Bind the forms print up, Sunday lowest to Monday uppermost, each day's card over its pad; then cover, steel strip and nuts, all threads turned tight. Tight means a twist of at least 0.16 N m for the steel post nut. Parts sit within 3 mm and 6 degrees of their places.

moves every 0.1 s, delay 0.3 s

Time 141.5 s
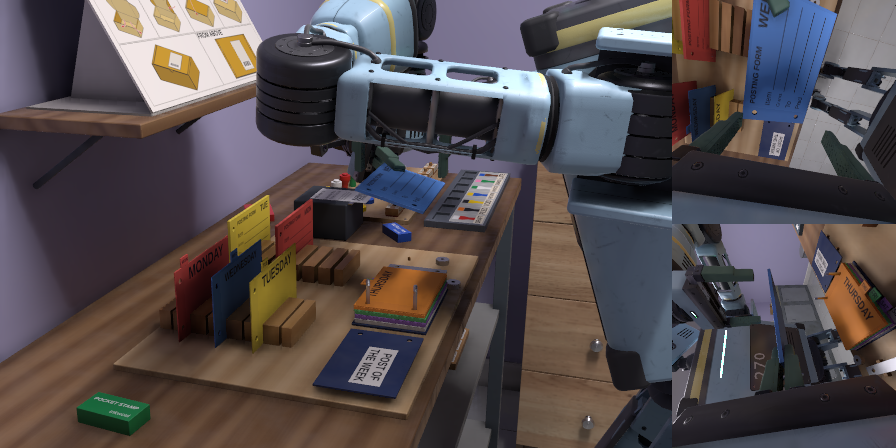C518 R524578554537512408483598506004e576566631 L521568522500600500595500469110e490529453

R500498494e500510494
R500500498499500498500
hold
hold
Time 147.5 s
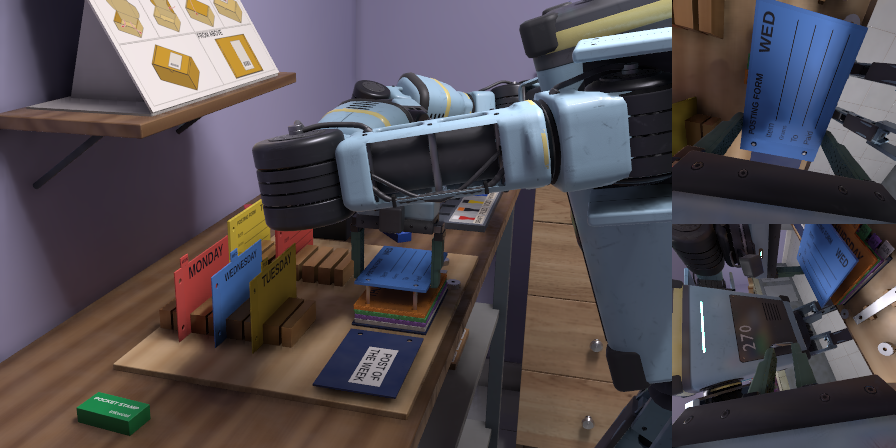C518 R540577568547532418474594522022e587566636 L519608519500600500595500469104e490551448

R503499498508495509540 L500513500500500500510
R503499497509495510540e495489501 L500507500
R502500498509495510538
R502499498509494510500
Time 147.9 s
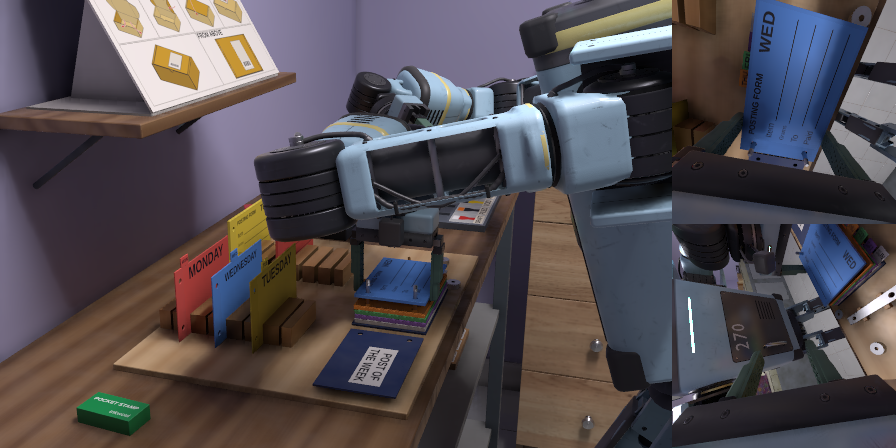C518 R541577567547546425462587529080e585564637 L519615519500600500595500469110e491555448

R502500498509494510500 L500499499
R502499498509495510500 L500490500
R502498498509495510500 L499480499501500500460
R502498498509494510500 L496472496503500499460
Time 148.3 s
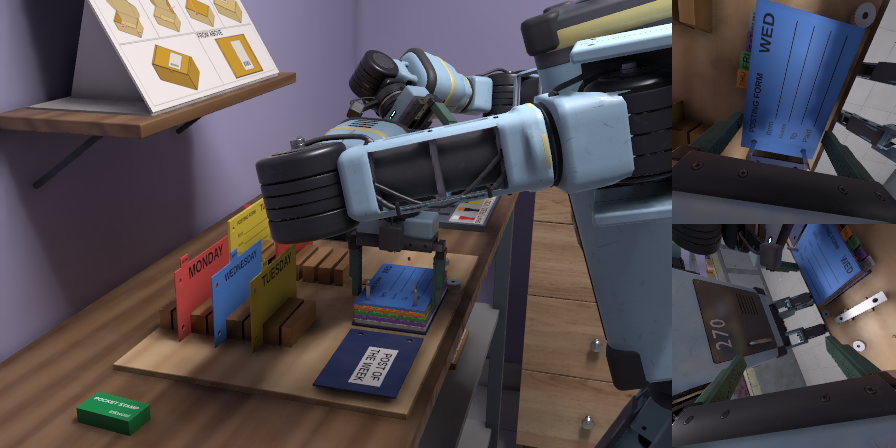C518 R542577566546561435448577536110e583560637 L519615519500600500595500469110e491555448

R501499497509494510500 L491470491506500498460
R499499493509495509500 L483478483511500496460
R496497488509495509500 L477487477515500495460
R492496479509494510500 L474492474517500495460
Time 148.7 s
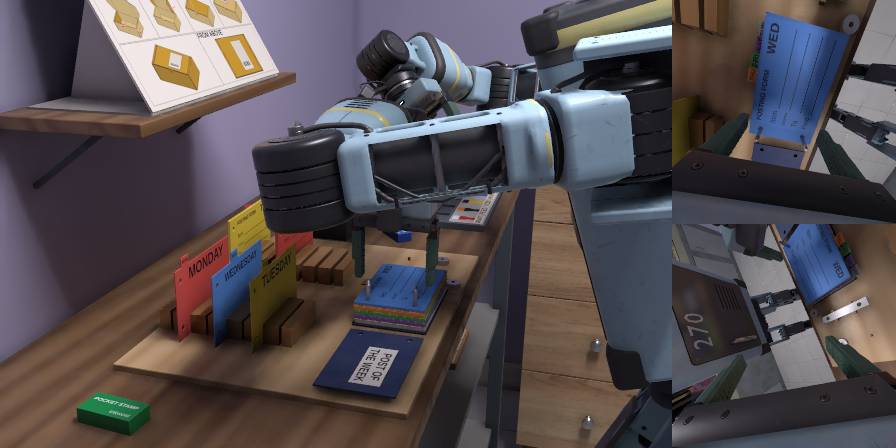C518 R542576565540576448434563541110e580557636 L517604517501600505595500469080e490549442

R488496473509494510500 L473493474517500494463
R486496471509495510500 L473493474517501494500e525500439
R486496471509495510500e466479479 L474493474518501494500
R487496470509494510500e468472479 L474493474518500494500
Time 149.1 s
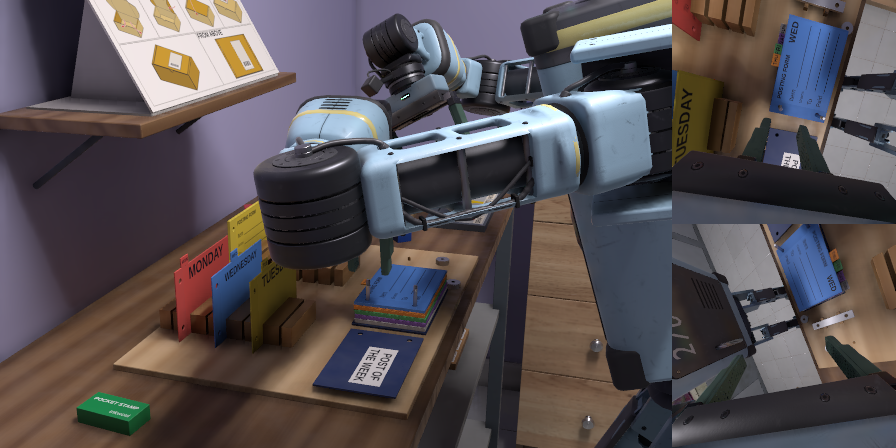C518 R539575557532587463422546543110e569554631 L506599506509595529595500469022e496551414

R486495470509494510500e469476474 L473493473517500494500
R485494470509495510500e471477471 L473491473517500495500
R486495471509495510500e474471471 L472491474517500495500
R486496471508495510500e476472469 L470492477516500495500
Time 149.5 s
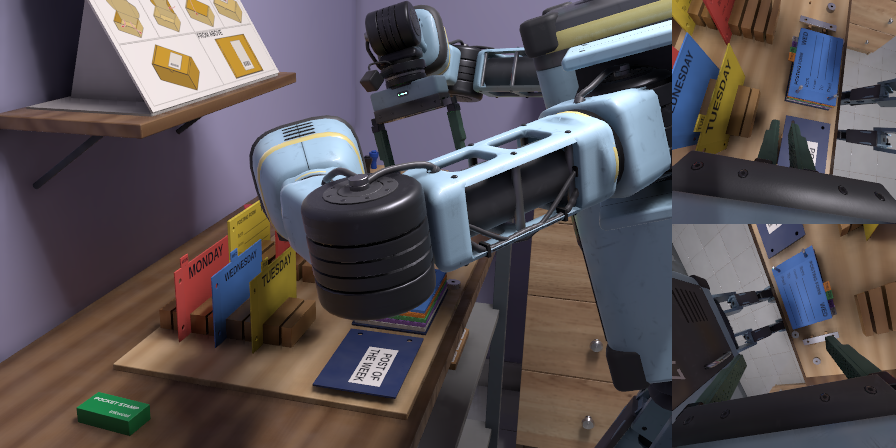C518 R532573544521596479413528541110e554544621 L494596494518583553595499469014e508551392

R485495471508495510500 L467494482514500496500
R487495473508495509500 L461498493509500498500
R489496478507496508500e487479472 L454501503
R493498488e494484485 L451503510
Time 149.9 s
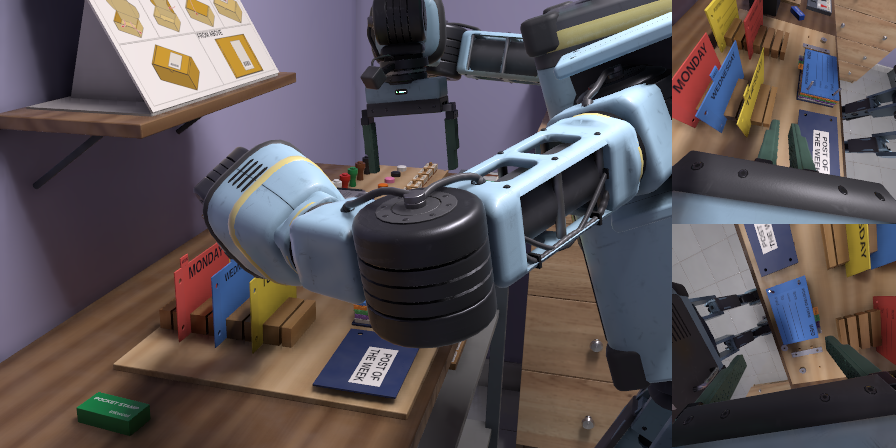C518 R525571531507600494407509536110e542533607 L481592484523567571595500469014e515552385

R498499497500499501500 L452504511500500500500
L465506512
L478505511e486501522
L490505507
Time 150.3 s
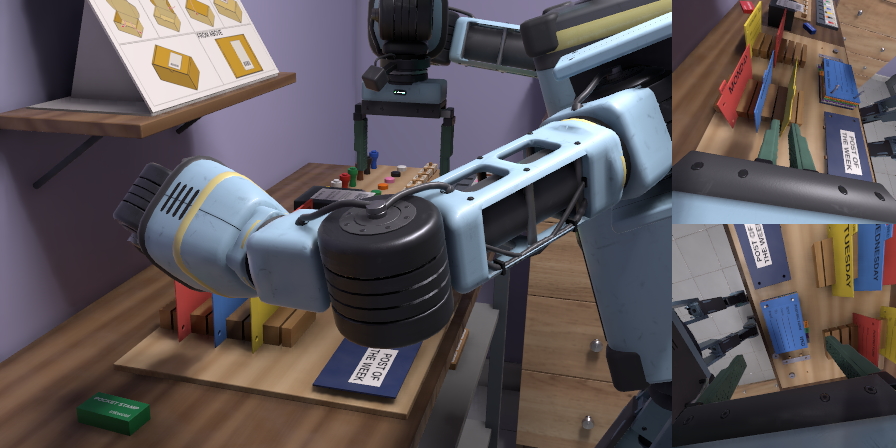C518 R522570525501600500406500533110e539527599 L460594487524564573595500469014e505556397

L498503504
L501503502
hold
hold
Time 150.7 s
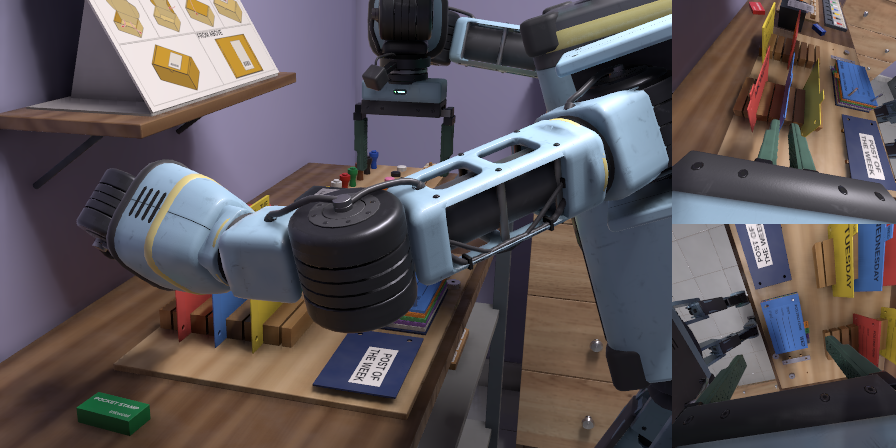C518 R522569525500600500405501533110e539527599 L454595490524564573595500469014e502557404

hold
hold
L502505506
L505511513
L506516518499500500500
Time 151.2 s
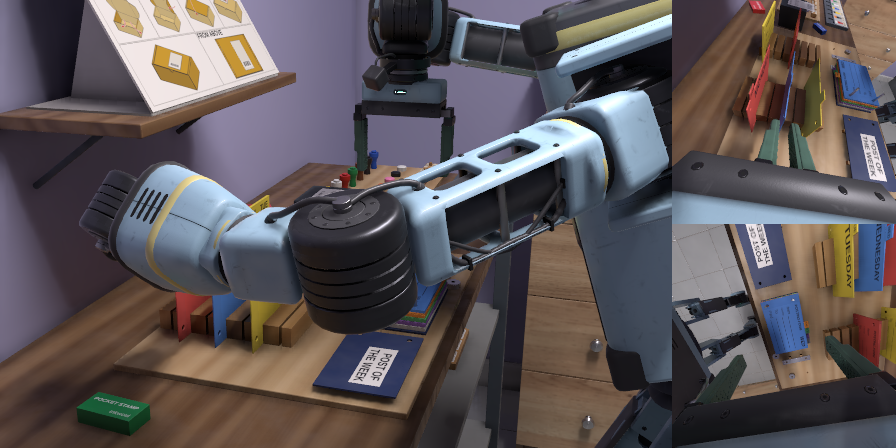C518 R522569525500600500405501533110e539527599 L454596490524564573595500469014e502557403

L506517519
L505513515
L503508509
hold
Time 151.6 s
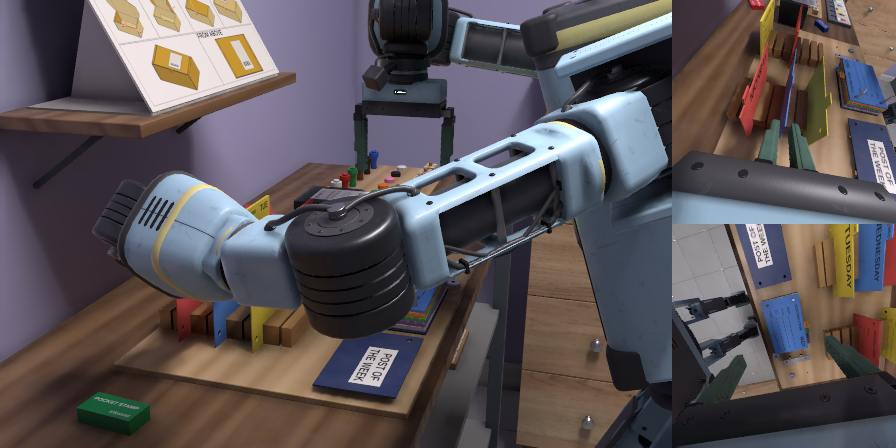C518 R522569525500600500405501533110e539527599 L457602497524565572595500469014e501560407

L500501500500499500500
L500500500500499500486
L500500500
hold
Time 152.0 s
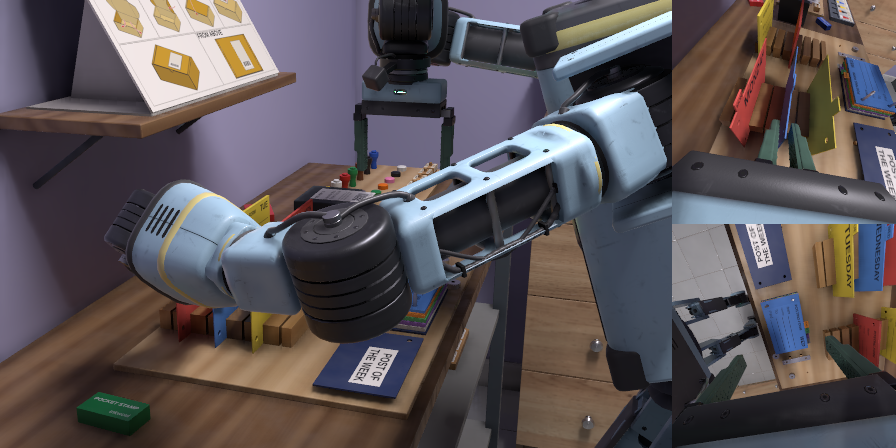C518 R522569525500600500405501533110e539527599 L457604499523565572595500469014e501561408

hold
L500497500
L500485500
L500473500e498486496
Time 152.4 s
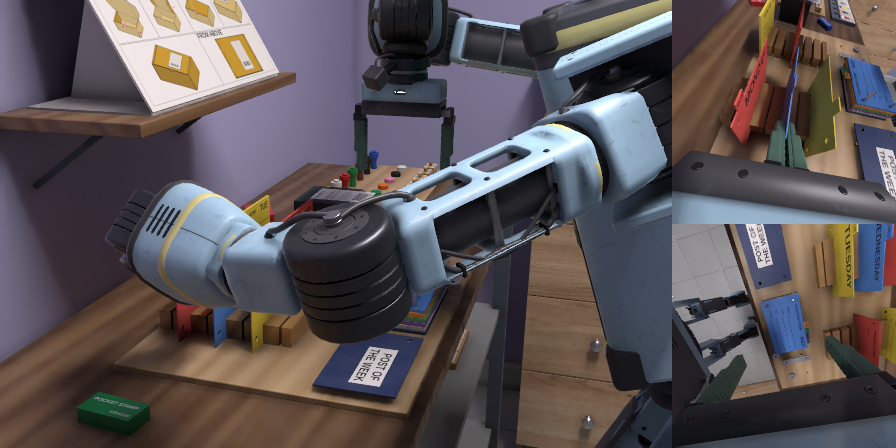C518 R522569525500600500405501533110e539527599 L457604499523565573595500470001e501561408

L500469500
L501472500
L501484500
hold
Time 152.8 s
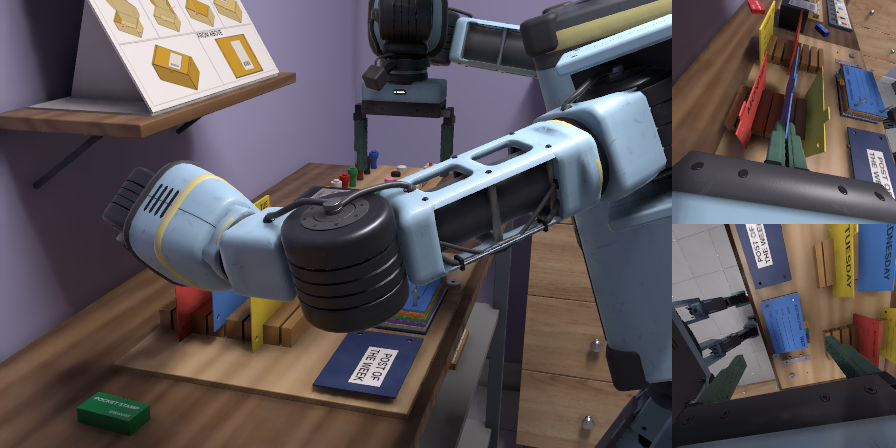C518 R522569525500600500405500533110e539527599 L457594499523565573595500470001e500556407

hold
hold
hold
L498492494
L495482487
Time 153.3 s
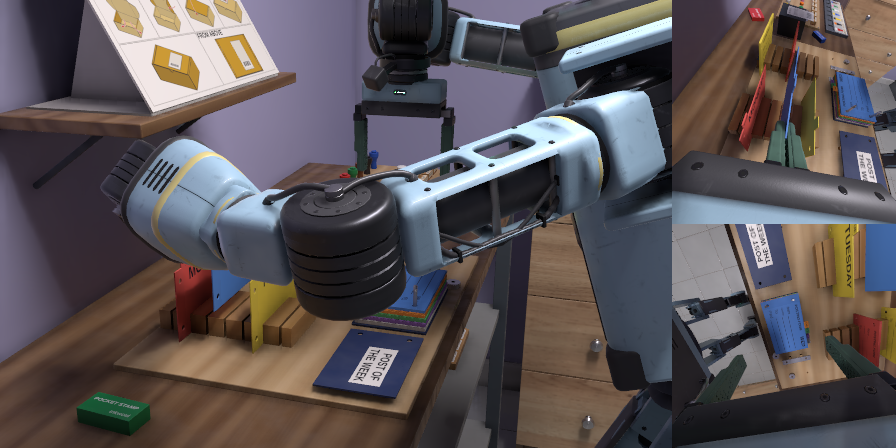C518 R522569525501600500405501533110e539527599 L457590499523565573595500470001e500555406

L492471478
L492465472
L493463472499500499500e503481489
L497469475498501497500e502482493
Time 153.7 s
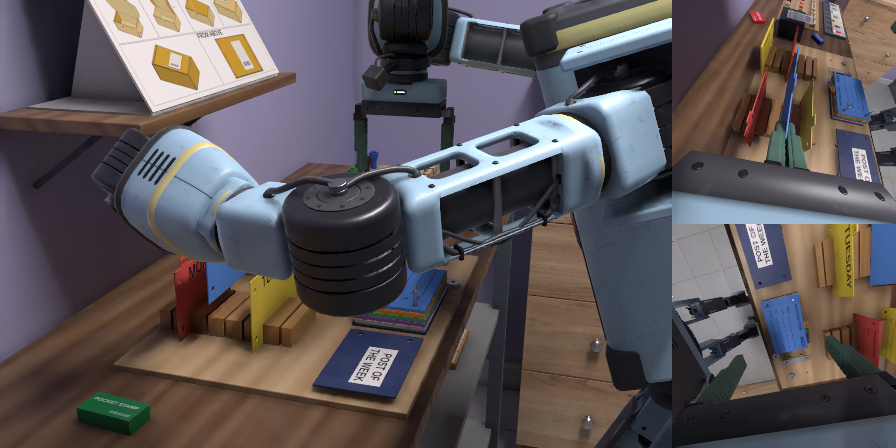C518 R522569525500600500405501533110e539527599 L456583494523565573595500470001e501552404

L507481484497501492500
L517493493496500487500
L523503498495500483500
L525504500495500482500
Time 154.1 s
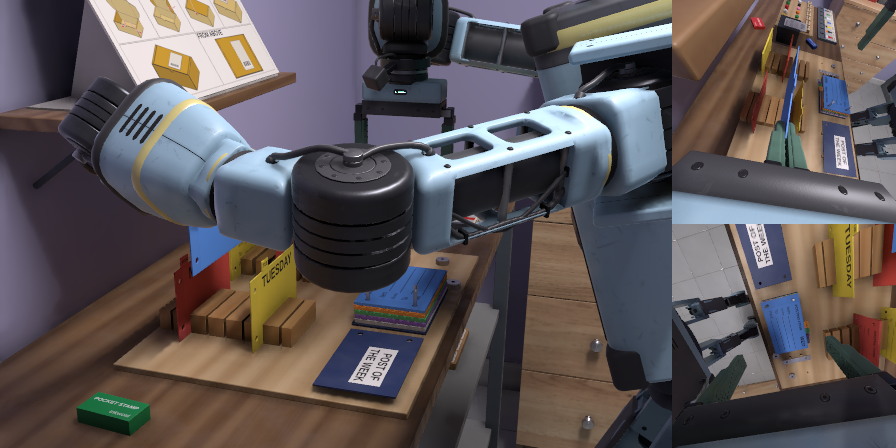C518 R522569525500600500405500533110e539527599 L455569484527565571595494469001e502545400

L526504501494500482500
L526504500494500482500
L525504500495501482500
L525504500495501483500
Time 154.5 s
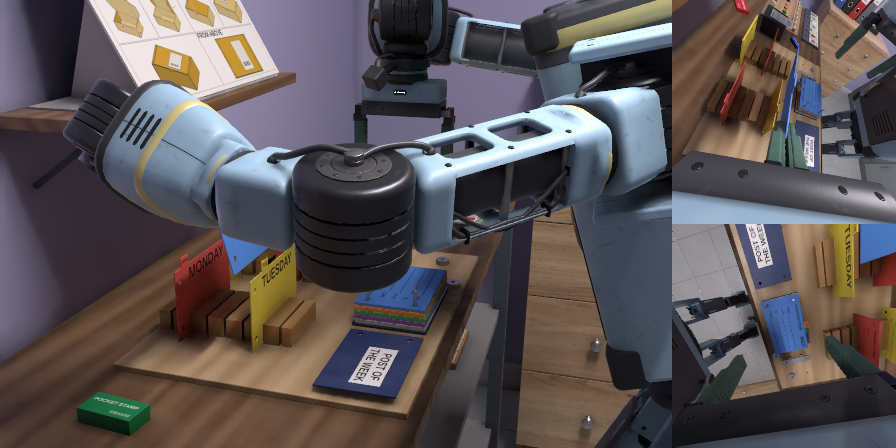C518 R522569525501600500405501533110e539527599 L466571483544562566590467471001e502547400

L525504501494500483500e501500498
L525503501494500482500
L525502501495500482500
L525503503495500482500
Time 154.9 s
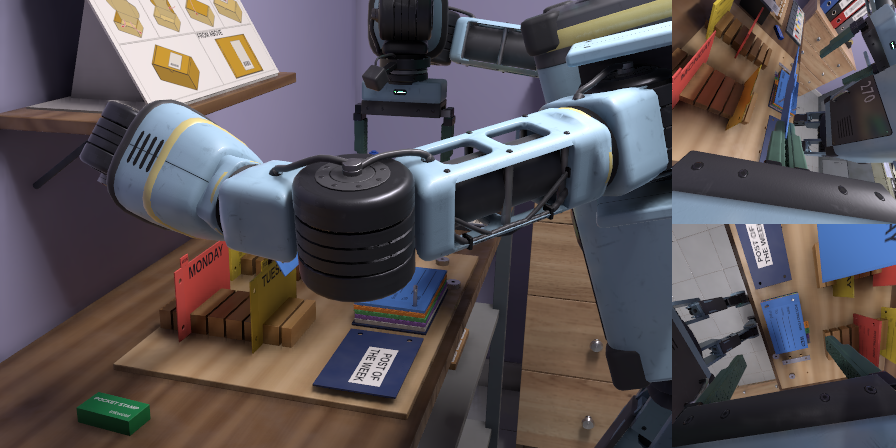C518 R522569525501600500405501533110e539527599 L478573483561552560575439476001e502548400

L525503511495500483500
L526502521494501483500
L526502530494501482500
L526502537495500482500
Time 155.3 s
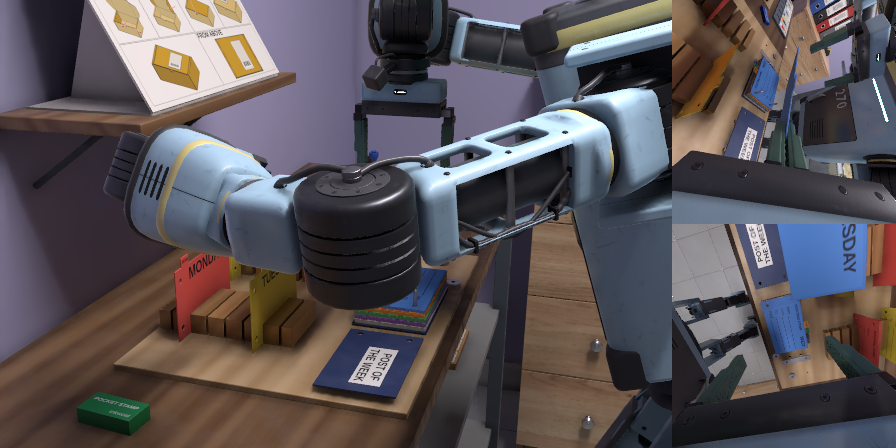C518 R522569525500600500405501533110e539527599 L488574485572540557559421481001e503551400

L526502539495500483500e493520523
L526501539495500483500e496529526
L525501540495500483500e500537528
L525501539495500483500e504539529
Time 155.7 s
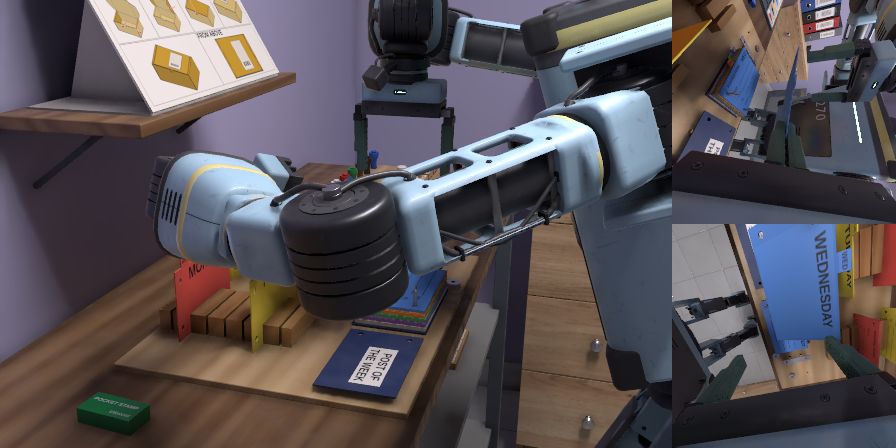C518 R522569525500600500405501533110e539527599 L500575500581525553535407489001e499558409

L523501537495499483500e507537529
L521500533496499485500e509532527
L514501522497500490500e508523519
L507501511499500495500e505513510
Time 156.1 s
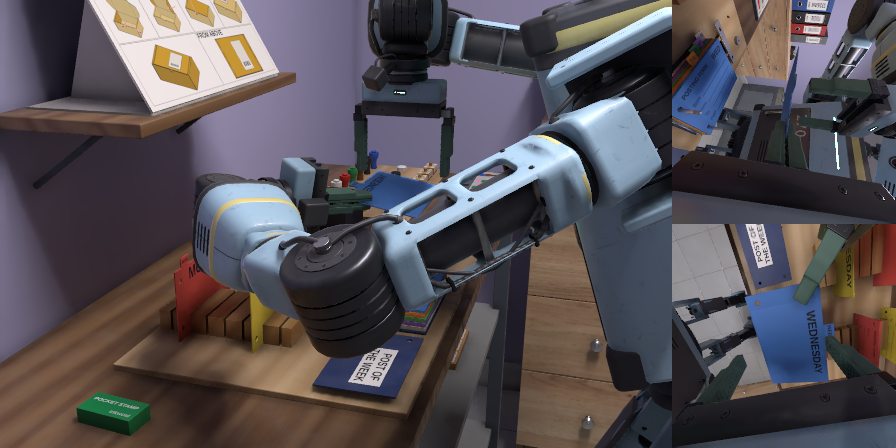C518 R522569525500600500405500533110e539527599 L511576518585507551510401497001e501574422

L502500504e502505504
Le501501501
hold
hold
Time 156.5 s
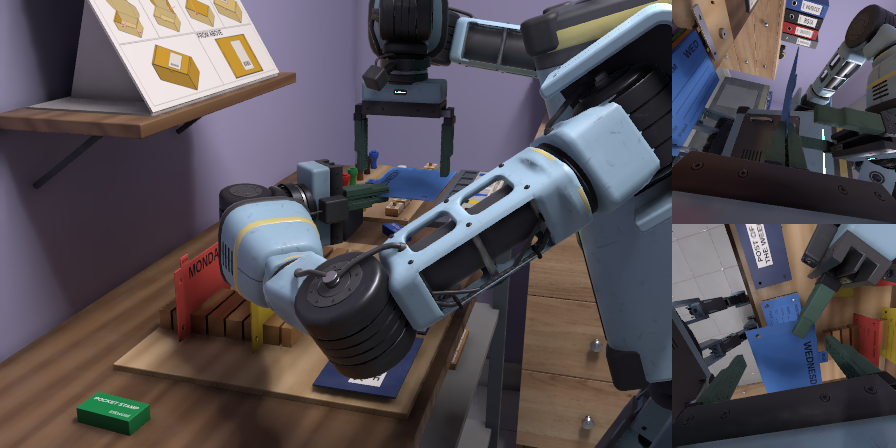C518 R522569525501600500405501533110e539527599 L515576524586500551500400500001e503581428

hold
R500505501 L500500500
R501511502
R502515502500501500500
R502515501
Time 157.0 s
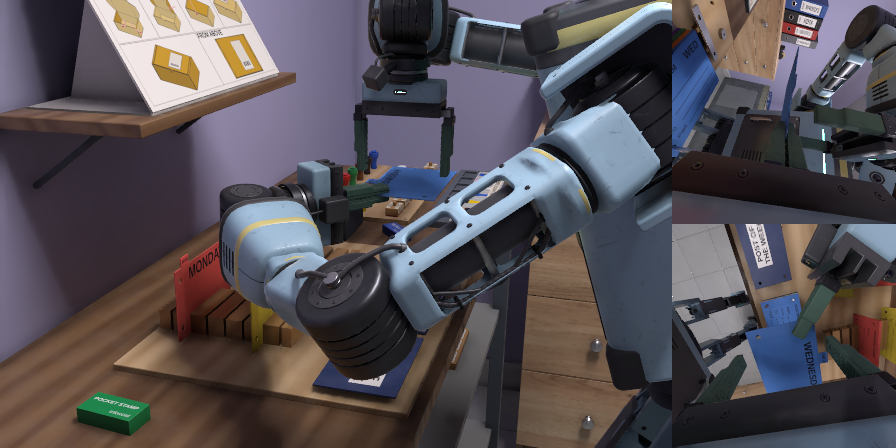C518 R522570525500600500405500533110e539527599 L515576524586500552500400500001e503580428

R500513500
R500511500
hold
hold
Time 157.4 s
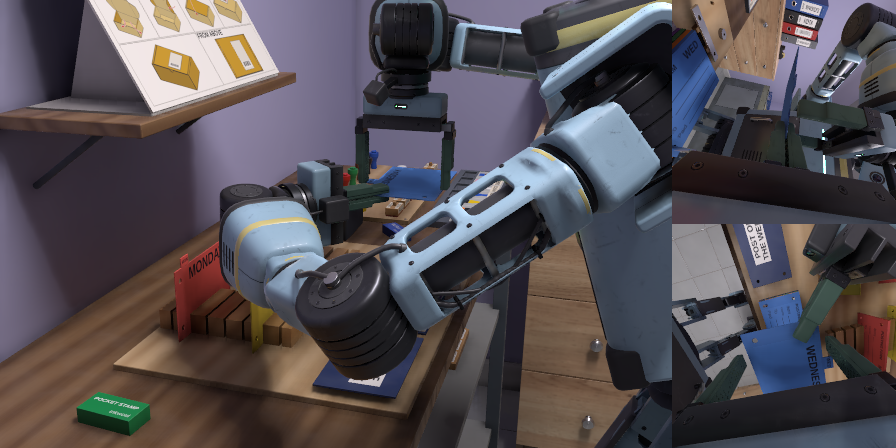C518 R523576526500600500406500534110e539531600 L515576524586500552500400500001e503580428

R500500500500500500484
hold
hold
hold
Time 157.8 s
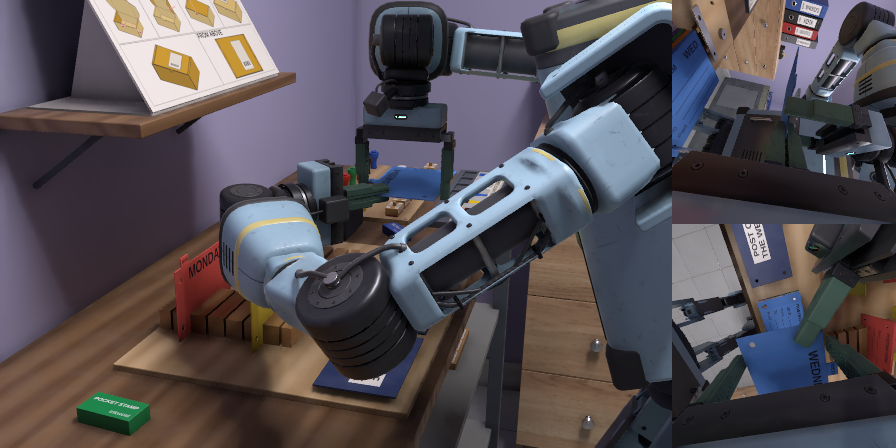C518 R523578526500600500406500534108e539532600 L515576524586500552500400499001e503580428

L501500500499500500521
hold
L500500500500500500500
hold
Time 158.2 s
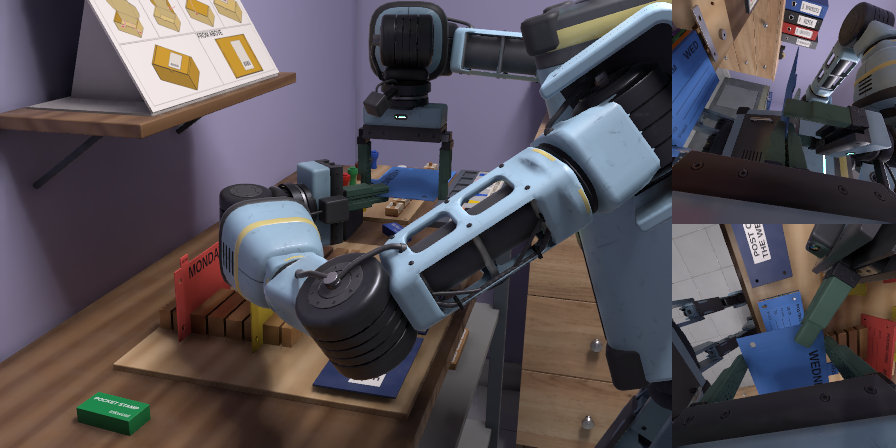C518 R523578526500600500406501533104e539532600 L515576524586500552500400500010e503580427

L498500499
L491500495
R500501500 L483499489
R500506500 L480499480500501503500
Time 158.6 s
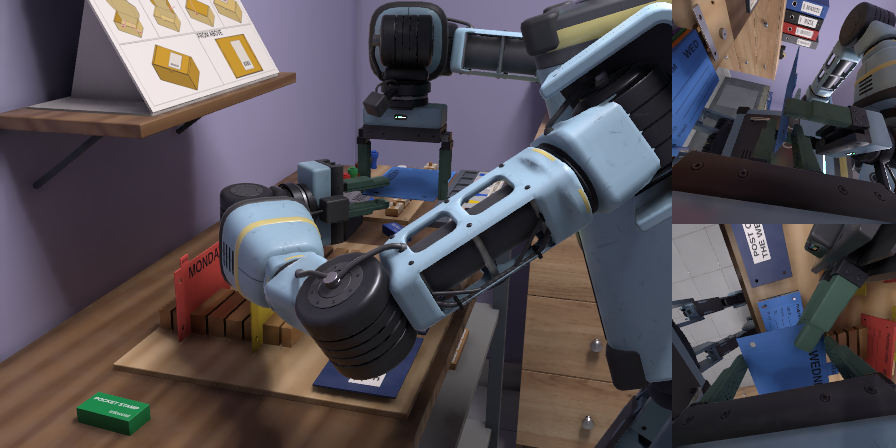C518 R523578526500600500406501534104e539532600 L515576524586500552500400500022e503580427

R500515500 L482500472499503506500
R499530501 L496500468498505510500
R499543502500499500500 L511500467498506514500
R500546501 L518500467499507517500e502483470
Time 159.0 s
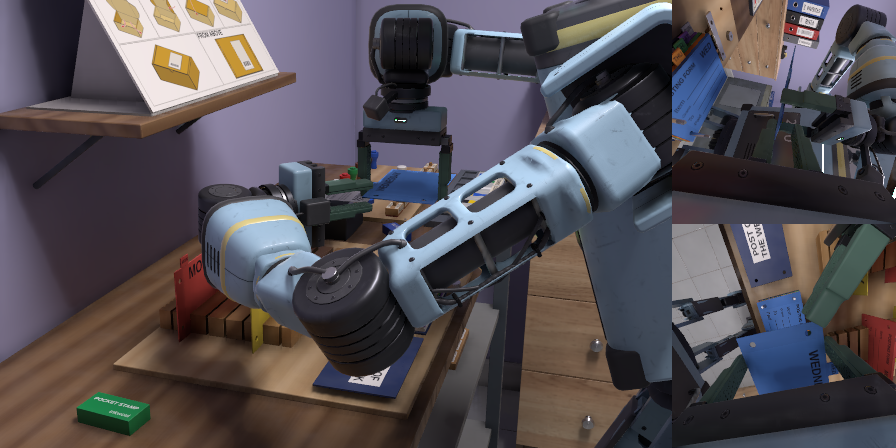C518 R523581526501600500406501534104e539534601 L507576516587504550505400500022e502577424

R500543500 L517500468498507516500
R500532500 L513500475498505512500
R500520501 L508500484499503508500
R500510501 L504500492500502504500
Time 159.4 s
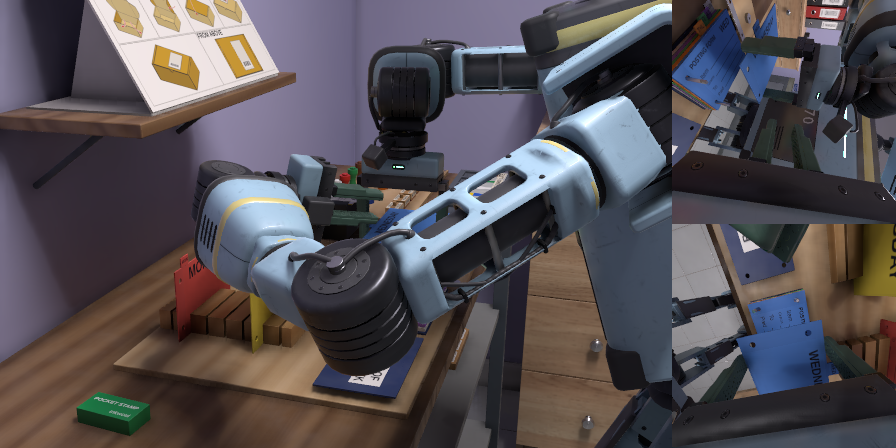C518 R523600526501600500405501533104e540545601 L513576501587526541528404502022e503571412

hold
R500500500
hold
hold
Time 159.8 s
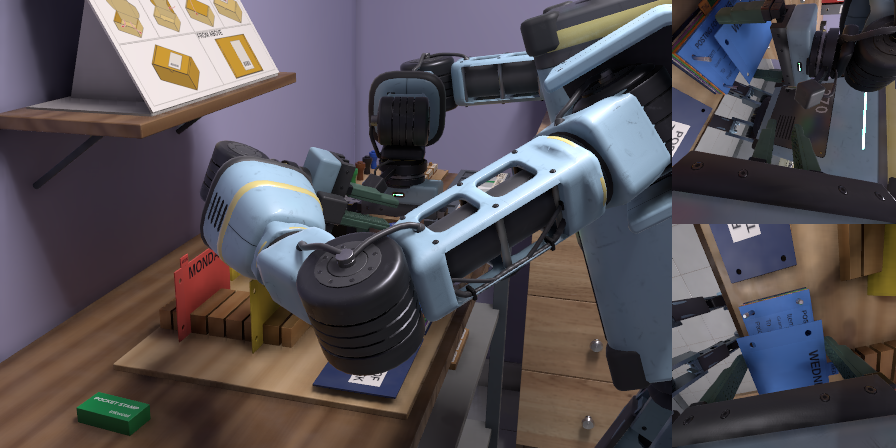C518 R523606527501600500405501533104e540549601 L515576497586533538535406501022e504569408

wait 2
R498500493
R496500486
R494500481501499501500
R494501480e491497481
R496504487
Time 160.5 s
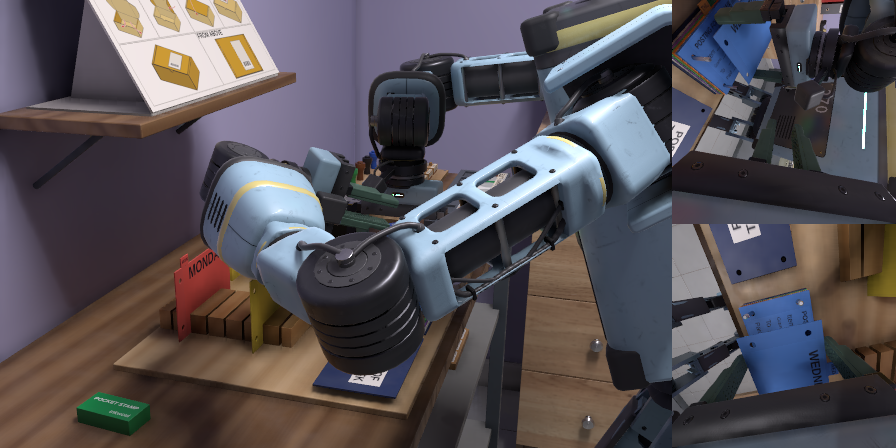C518 R522606524501600500405501533104e539549598 L515576497586532538535406501022e504569409

R499506495
R500507499
R500507500
R500505500
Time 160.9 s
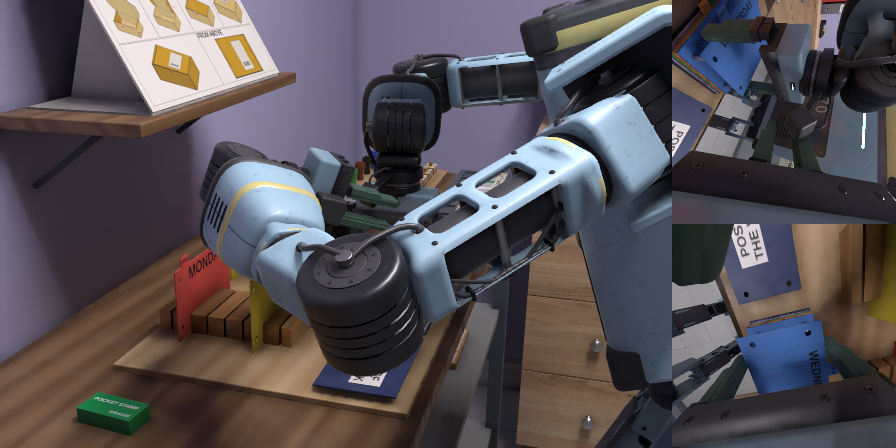C518 R520608518500600501405499532104e536549592 L515576497586532538535406501022e504569409

R500503500
hold
hold
hold
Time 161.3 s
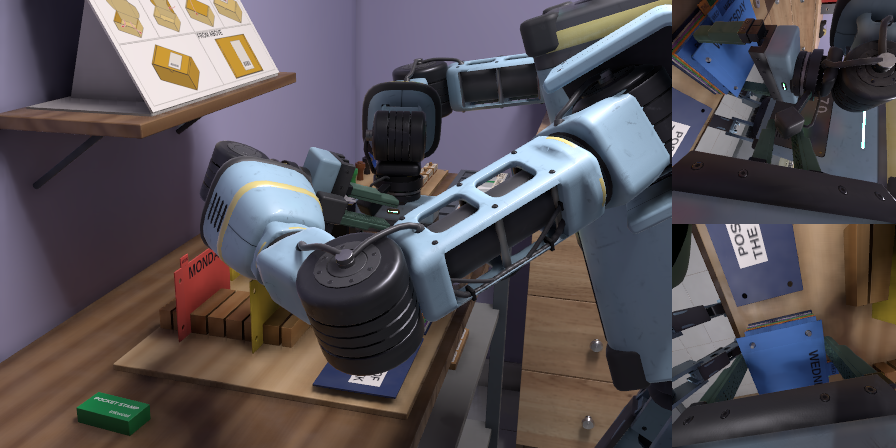C518 R520610518500600501405499532104e537550592 L515576497586532538535406501022e504569409

R500506500 L501499499500501502540
R500513500 L501499498499502505540
R500512500 L501499496499503509540
R499507500500500500510 L501499495499505512540
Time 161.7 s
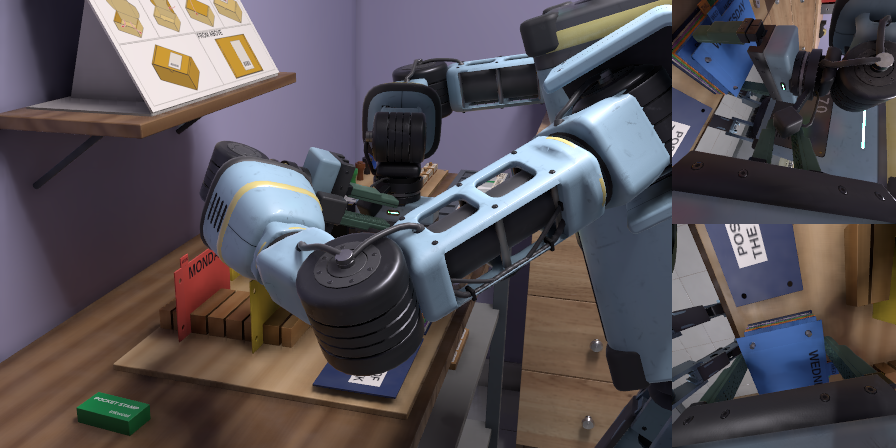C518 R520611518500600501405499532104e537551592 L516576496586533538536407501029e504569409

R500503500 L501499495498506513540
L501500495498505512537
L501500494498505512500
R500499500 L501499494499505512500
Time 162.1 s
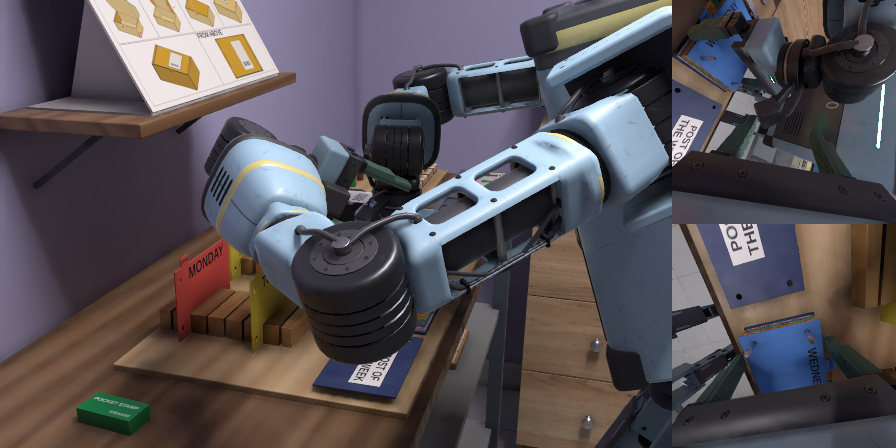C518 R520615518500600501405500532110e537553592 L516575495582548531551414500087e502565409

R500491500 L501499495499505512500
R500481501499500500460 L500499494498505513500
R499475509496500501460 L500499494498505513500
R498474520493500502460 L500499495498505512500
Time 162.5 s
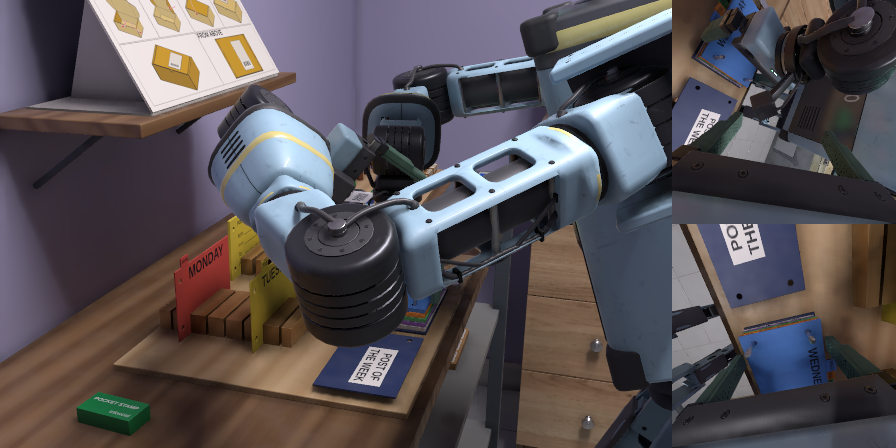C518 R520613518500600501405500532110e537552592 L516575492574563524566425497109e500561409

R497481533488500504460 L500499497498505512500
R497489544484500505460e540502563 L501499500498505513500e495488505
R497494548482500505460e551506565 L502498508498506512500
R496493548482500505467e558507558 L502497515499506512500
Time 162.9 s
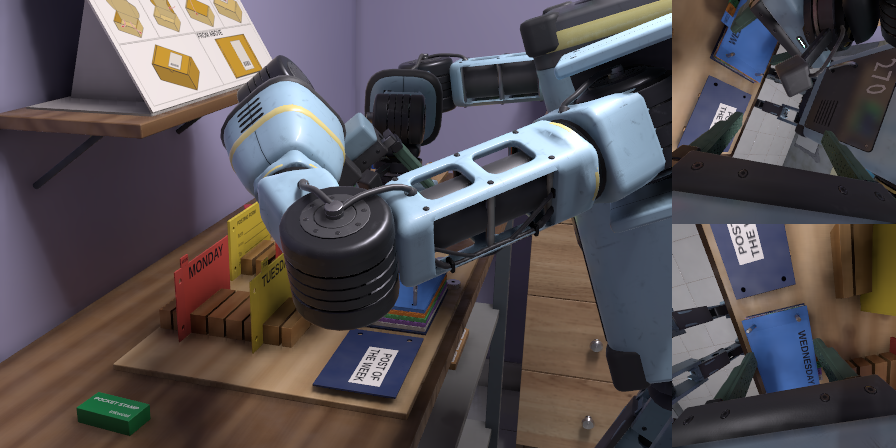C518 R519603526496599490405500532064e543549606 L516574490562577517579439493109e499557410

R496493548482500505500e562507550 L502497519499505512500
R496492549482500506500e563504541 L503495522499505513500
R496494549483500506500e561503533 L504497523498505512500
R496492549483500506500 L503496523498505512500e489481530
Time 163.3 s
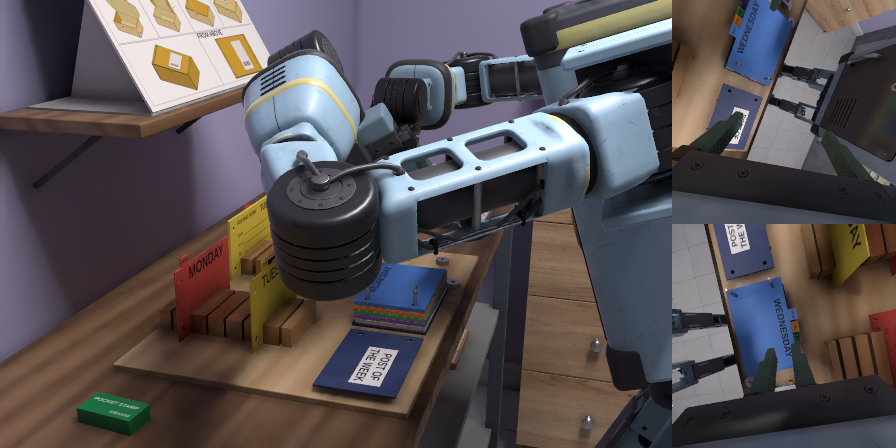C518 R518599550487591460405500532017e568551631 L517573497545589510589456487109e495553418

R496491549482500505500 L502496523498505512500e491474528
R495492548482500505500 L502495523499505513500e493476529
R489493544485499505500 L502495523499505513500e495475529
R480495538489499504500 L502496522498505512500e497473529
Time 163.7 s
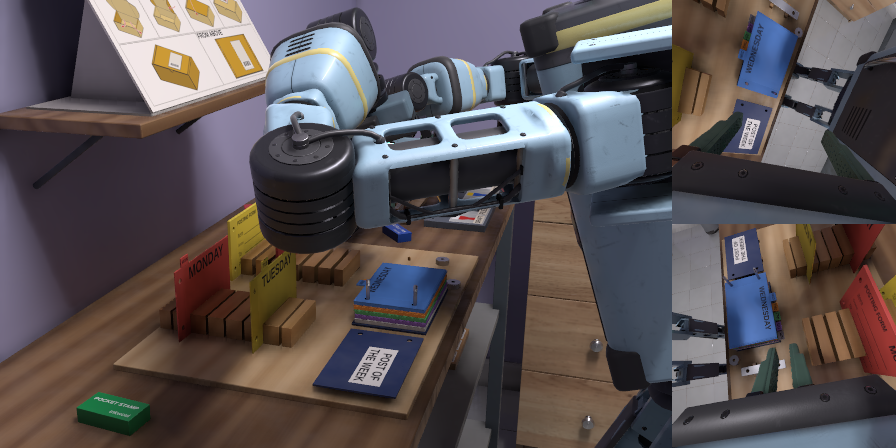C518 R517596569480578440405500532017e594552642 L519572506530595505594471481109e490545431

R467497530494500502500 L502495522498505512500e499475530
R457501522498500501500 L502496522499505512500e501481531
R451502518 L501497519499504510500e502482526
R450502518500500500500 L501497513499503507500e502484518
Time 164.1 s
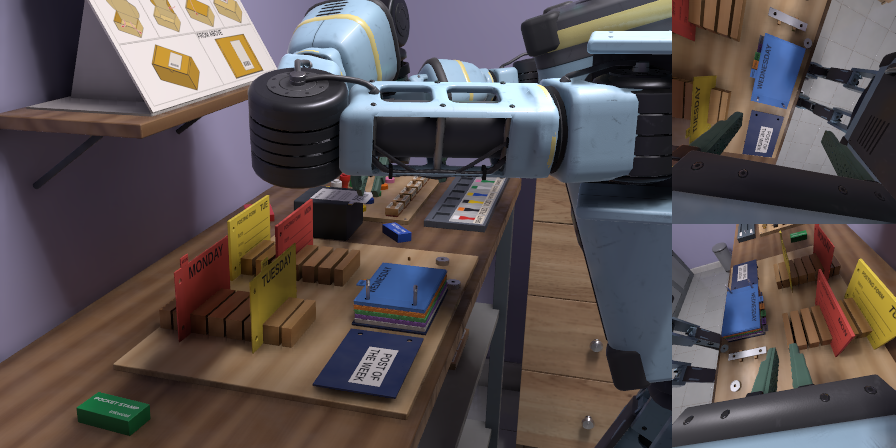C518 R506594588476564427405500532017e597554643 L520569517509600501596491473109e489534445

R451502518 L501498507500502504500e501492508
R453502517 Le501497502
R457502514
R462503511
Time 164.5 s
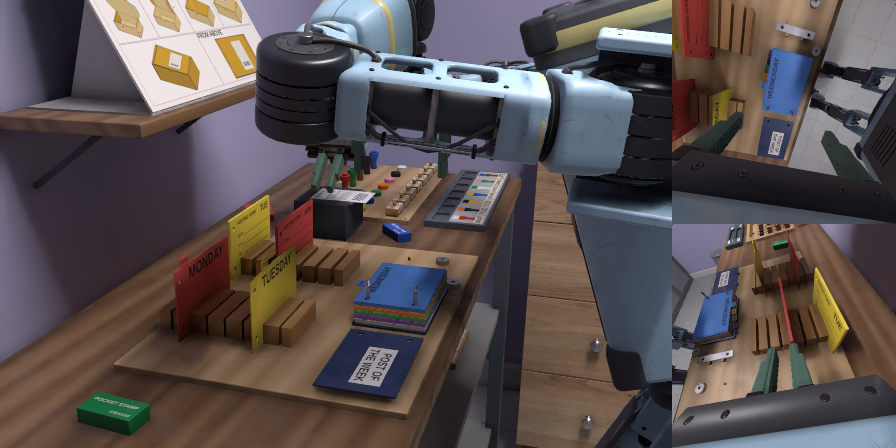C518 R488595596476564427405500531017e578557635 L521568522500600500595500470109e490528453

R471504506
R482506500
R491505497
R497502498
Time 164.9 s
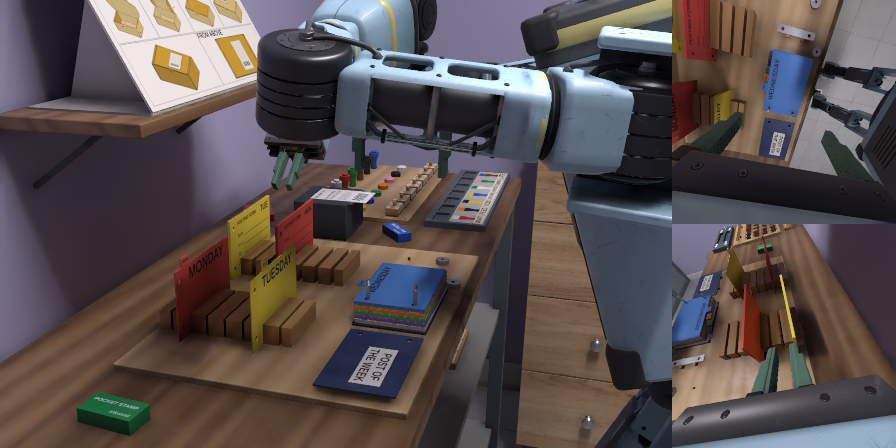C518 R472596601476564427405500531017e559555623 L520568522500600500595500470109e490527453

hold
R500501499
hold
hold
